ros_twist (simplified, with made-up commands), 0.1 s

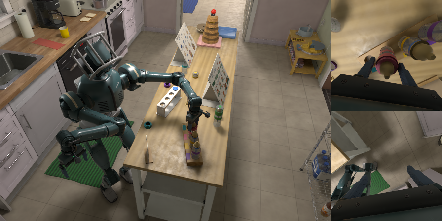R 349 -395 254, 0 -1 -100, 16 -99 1, 110. L 519 322 134, 0 0 -100, 8 -100 0, 64. Base. Camera 1183 -608 1297, -52 53 -67, 72 70 0

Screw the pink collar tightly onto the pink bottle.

right_twist: {linear: {x: 0.000, y: 0.000, z: 0.000}, angular: {x: 0.00, y: 0.00, z: 0.00}}
right_gripper: {position: 0.110}
left_twist: {linear: {x: 0.000, y: 0.000, z: 0.000}, angular: {x: 0.00, y: 0.00, z: 1.90}}
left_gripper: {position: 0.064}
cmd_vel: {linear: {x: 0.000, y: 0.000}, angular: {z: 0.00}}
